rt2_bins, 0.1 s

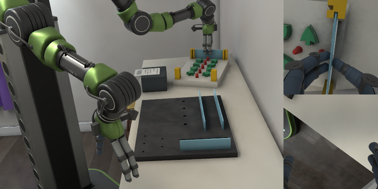R 665 -124 115, 0 0 -100, 100 0 0, 126, tips 0 -75 146, 12 74 147, -12 74 147. L 199 773 72, 6 -10 -99, -48 87 -12, 2, tips 0 11 144, 12 -9 147, -12 -9 147. Base. Camera 1334 -499 656, -73 53 -42, 63 77 -11

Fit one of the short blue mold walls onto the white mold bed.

0 128 128 128 128 128 128 0 128 128 128 128 128 128 128 128 128 128 128 130 128 128 128 242 128 129 128 128 128 128 128 128 128 128 128 128
